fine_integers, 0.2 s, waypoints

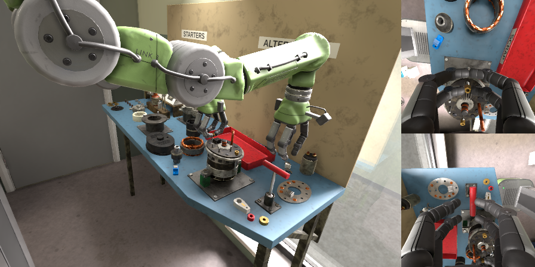R 584 -235 194, 0 1 -100, -100 -1 0, 25, tips 18 -21 146, 18 20 147, -18 21 147, -18 -21 147. L 530 28 144, 0 0 -100, 100 9 0, 0, tips 18 8 130, 18 -5 130, -18 -13 131, -18 12 131. Base. Camera 68 -541 500, 54 72 -43, 81 -58 4
58393,-23478,19442,-22274,22020,57,2501,1844,-2073,14645,1842,2028,14672,-1842,2099,14698,-1842,-2070,14663,52988,2800,14401,21219,23154,0,0,1841,759,13026,1842,-549,13018,-1842,-1257,13067,-1842,1202,13055,0,0,0

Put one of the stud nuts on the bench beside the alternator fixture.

58412,-23470,19455,-22290,22021,-48,3038,1844,-2373,14645,1842,2328,14672,-1842,2299,14698,-1842,-2370,14663,53123,4157,15278,21299,23081,-2,0,1841,642,12991,1842,-350,12911,-1842,-951,12943,-1842,897,12930,54,10,-1
